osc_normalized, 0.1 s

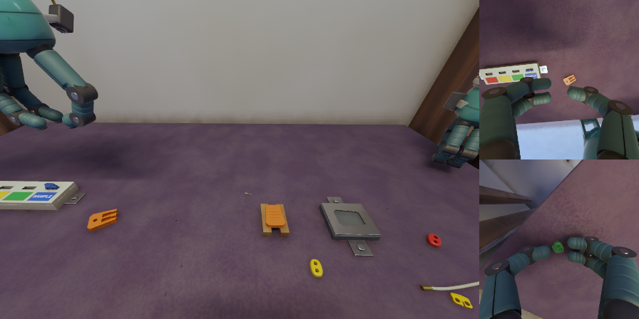R 518 -437 8, -3 1 -100, -77 64 3, 23, tips 0 -21 129, 12 19 131, -12 20 131. L 417 235 133, -1 -1 -100, -17 -98 1, 22, tips 0 20 129, 12 -19 130, -12 -19 130. Base. Head 0 36. Camera 195 0 240, 81 0 -59, 0 -100 0

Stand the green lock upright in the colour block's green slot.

[-0.003, -0.002, -0.002, -0.007, -0.016, -0.253, 0.63, 0.000, 0.000, 0.000, 0.000, 0.000, 0.000, 0.000, 0.000, 0.000, 0.000, 0.000, 0.000, 0.000, 0.000, 0.000, 0.65, 0.000, 0.000, 0.000, 0.000, 0.000, 0.000, 0.000, 0.000, 0.000, 0.000, 0.000, 0.000, 0.000, 0.000]
